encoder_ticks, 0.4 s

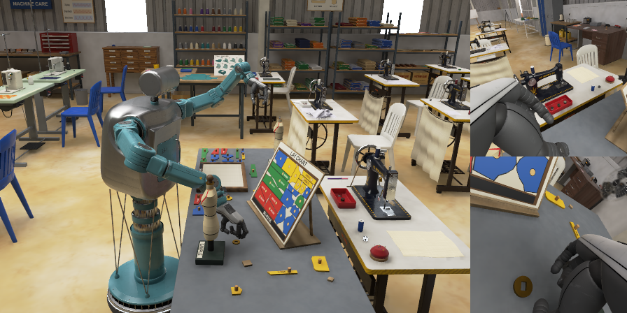R joints 102 53 -118 88 52 -47 77, 607 -369 33, -1 0 -100, 95 -32 -1, 27, tips 16 18 107, 16 75 107, 6 44 74. L joints 99 75 -47 101 97 -83 52, 497 347 410, 11 -56 -82, -98 -20 0, 19, tips 15 -23 124, 16 -71 125, 7 -43 74. Torso joints 259. Base. Camera 1057 -1702 854, -30 89 -33, 95 32 1
3205,2652,706,3051,2637,1508,2919,27,16,18,107,16,75,107,6,44,74,3171,2899,1515,3200,3147,1106,2643,19,15,-23,124,16,-71,125,7,-43,74,259,0,0,2048

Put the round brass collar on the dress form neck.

3173,2608,698,3020,2608,1522,2968,27,16,18,107,16,76,108,6,44,75,3176,2897,1517,3198,3147,1101,2644,19,15,-23,124,16,-70,125,7,-43,74,256,0,0,2048
